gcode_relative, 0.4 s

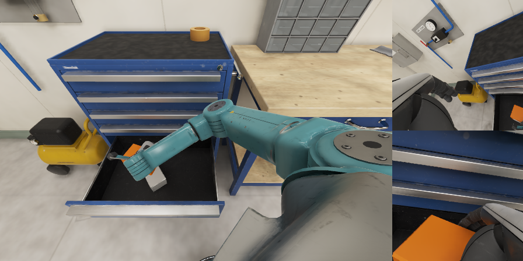R 642 -133 264, 47 24 -85, 45 -89 0, 85, tips 16 -8 124, 21 92 126, 4 92 125. L 473 -20 910, 0 0 -100, -100 0 0, 96, tips 15 12 123, 21 -106 124, 4 -106 125. Head -45 46. Camera 224 -57 789, 49 -49 -72, -71 -71 0

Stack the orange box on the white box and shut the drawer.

T1 G91 G1 X1.3 Y-1.4 Z-18.3 A0.1 B0.0 C0.6 S70.1
T1 M100 (thumb) -0.8 -1.0 0.0
T1 M100 (middle) 0.2 0.9 0.2
